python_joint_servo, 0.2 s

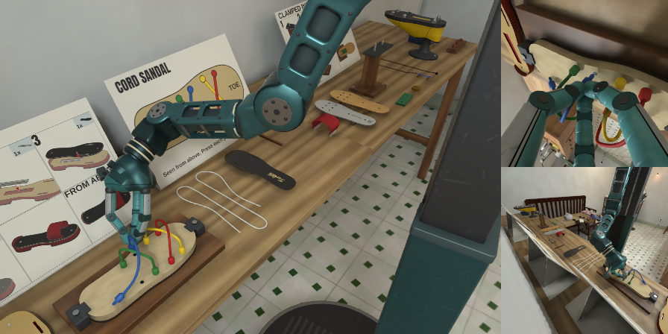R joints -12 14 63 67 -66 121, 411 247 86, -28 51 -82, -55 -78 -29, 0, tips 0 -7 155, 6 3 155, -7 4 155. Torso joints 833. Base. Camera -73 564 669, 42 -67 -62, -85 -52 -1
arm.servo_j([-0.207, 0.246, 1.104, 1.170, -1.151, 2.110])
arm.gripper.move(0.000)
arm.move_thumb(0.000, -0.007, 0.155)
arm.move_index(0.006, 0.003, 0.155)
arm.move_middle(-0.007, 0.004, 0.155)
torso.move(0.833)
base.move(0.000, 0.000, 0.000)

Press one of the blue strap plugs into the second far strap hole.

arm.servo_j([-0.206, 0.247, 1.087, 1.177, -1.145, 2.093])
arm.move_thumb(0.000, 0.003, 0.150)
arm.move_index(-0.006, -0.003, 0.148)
arm.move_middle(0.005, -0.002, 0.149)
